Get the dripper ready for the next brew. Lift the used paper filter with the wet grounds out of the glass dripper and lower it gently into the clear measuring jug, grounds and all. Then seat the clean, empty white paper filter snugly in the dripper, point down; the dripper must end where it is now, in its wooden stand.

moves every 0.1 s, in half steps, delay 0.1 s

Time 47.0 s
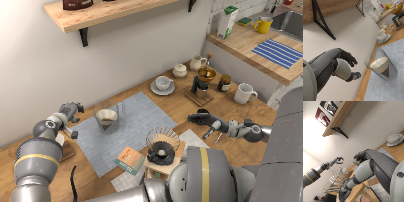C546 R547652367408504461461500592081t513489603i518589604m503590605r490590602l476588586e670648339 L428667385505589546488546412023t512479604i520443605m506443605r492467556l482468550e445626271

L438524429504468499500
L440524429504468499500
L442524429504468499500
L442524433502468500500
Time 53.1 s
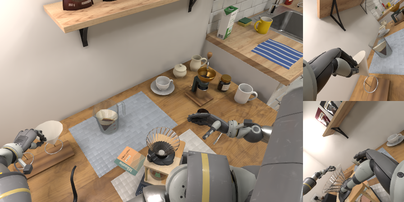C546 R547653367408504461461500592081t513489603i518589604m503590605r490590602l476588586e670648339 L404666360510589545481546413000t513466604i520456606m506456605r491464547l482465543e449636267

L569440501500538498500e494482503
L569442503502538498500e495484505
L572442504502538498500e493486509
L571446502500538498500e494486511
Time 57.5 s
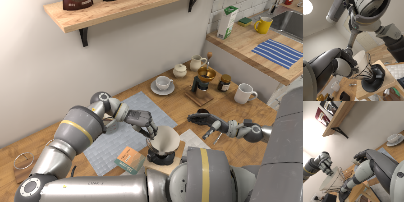C546 R547652367408504461461500592081t513489603i518589604m503590605r490590602l476588586e670648339 L504649354548587487416550522000t513466604i520456605m505456605r491464547l482465543e441621294

L506494499t500501500i501500500m500499500
L504492499i500499500
L496486501t500501500m500499500
L490480502t500501500i499499500m500499500
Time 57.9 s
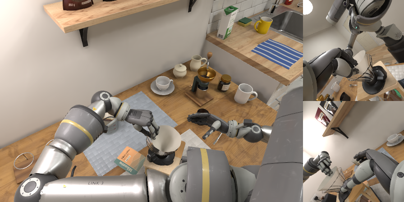C546 R547652367408504461461500592081t513489603i518589604m503590605r490590602l476588586e670648339 L505647354548587487416550522001t513468605i520454606m506454605r491464547l482465543e441620294

L487476504t500503500i500497500m500497500
L485472505t500507500i500493500m500493500r500500501l500500501
L479456506i500493500m500493500r500501503l500501503
L471440507t500499500i500499500m500499500r500502506l501502506e501504508
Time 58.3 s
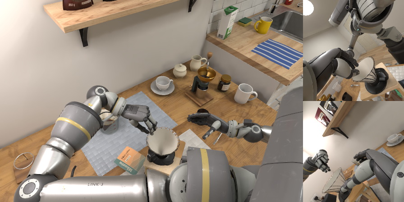C546 R547652367408504461461500592081t513489603i518589604m503590605r490590602l476588586e670648339 L502642354548587487416550522010t512472605i520450606m506450605r491464547l482465543e441620294

L463424510t500501500i500499500m500499500r500501504
L460418513t500504500i500496500m500496500l500500502
L467430509t500509500i500491500m500491500r500500502l500500502
L478452504t500511500i500489500m500489500
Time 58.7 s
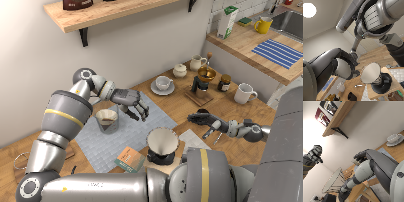C546 R547652367408504461461500592081t513489603i518589604m503590605r490590602l476588586e670647340 L493624357548587488416550522019t512477605i520445606m506445605r491466552l482467548e441619297

L488478502t500511500i500489500m500489500
L496494503t500512500i500489500m500489500r500500502
Li500491500m500492500l500500501
hold
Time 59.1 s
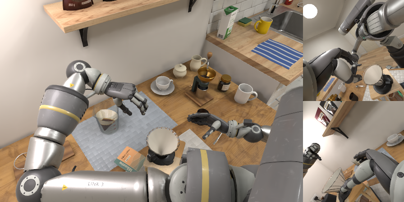C546 R547652367408504461461500592081t513489603i518589604m503590605r490590602l476588586e670648340 L492621357548587487416550522046t512490605i520432606m506432605r491466555l482467550e441619298

hold
hold
hold
hold
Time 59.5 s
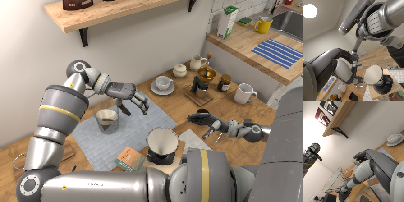C546 R547652367408504461461500592081t513489603i518589604m503590605r490590602l476588586e670647340 L492621357548587487416550522050t512492605i520429606m506430605r491466555l482467550e441619298

hold
hold
hold
hold
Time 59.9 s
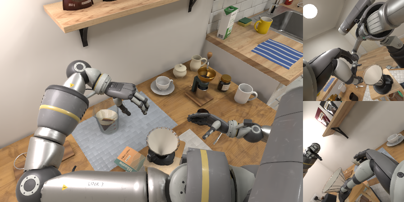C546 R547652367408504461461500592081t513489603i518589604m503590605r490590602l476588586e670647340 L492621357548587487416550522050t512492605i520429606m506430605r491466555l482467550e441619298

done
